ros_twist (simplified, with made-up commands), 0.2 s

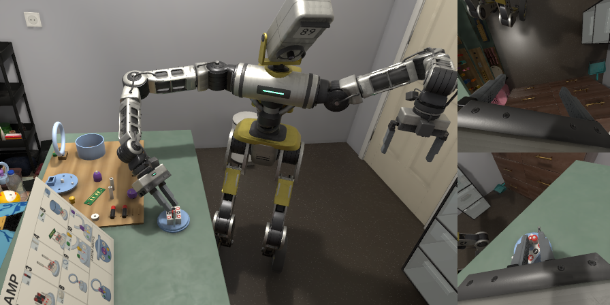R 503 -236 81, 27 73 -63, 95 -30 6, 20. L 357 401 333, 0 0 -100, 0 100 0, 110. Base. Camera 1208 40 798, -82 -13 -56, -22 97 9

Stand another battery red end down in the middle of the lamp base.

right_twist: {linear: {x: 0.000, y: -0.023, z: 0.045}, angular: {x: -0.79, y: -0.52, z: 0.89}}
right_gripper: {position: 0.020}
left_twist: {linear: {x: 0.000, y: 0.000, z: 0.000}, angular: {x: 0.00, y: 0.00, z: 0.00}}
left_gripper: {position: 0.110}
cmd_vel: {linear: {x: 0.000, y: 0.000}, angular: {z: 0.00}}
